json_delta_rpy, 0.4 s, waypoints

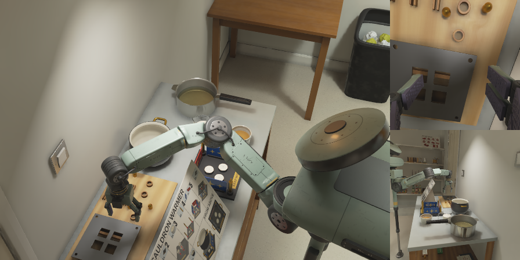R 739 246 124, 0 -1 -100, -92 -39 0, 88. Base. Camera 46 905 1506, 36 -59 -72, -86 -51 -1

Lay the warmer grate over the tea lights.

{"arm": {"position": {"x": -5.8, "y": 48.0, "z": -48.9}, "rotation": {"roll": 0.4, "pitch": -0.3, "yaw": -9.9}, "grip": 0.95}, "base": {"forward": -0.1, "left": -0.2, "turn_left": 0.0}}
